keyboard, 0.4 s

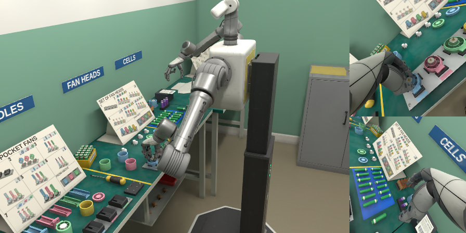R -20 612 2090, 0 100 -1, -97 0 -25, 83, tips 11 2 134, 26 101 136, 6 102 135, -11 43 71. L -145 820 1359, 0 100 -1, 84 0 -55, 15, tips 16 -35 134, 26 -66 135, 7 -66 135, -11 -46 60. Base. Camera 863, -1 40 92, 100 4 0

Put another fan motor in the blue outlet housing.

R> d38 f72 w20 e16 x29 thumb 2 13 0 index 0 -13 0 middle 0 -13 0 L> z8 thumb -1 4 0 index 0 -4 0 middle 0 -4 0
